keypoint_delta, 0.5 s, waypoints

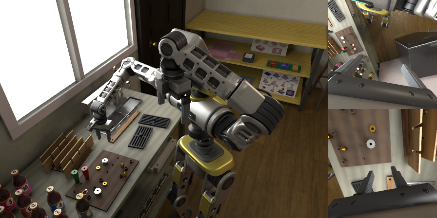R -345 996 1087, 0 100 -1, -96 0 27, 48. L 20 481 651, 0 100 0, 57 0 -82, 110. Base. Camera 1124, -1 59 81, 100 1 0

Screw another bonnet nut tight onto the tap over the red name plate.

R504562421501501535501501464 B500500500
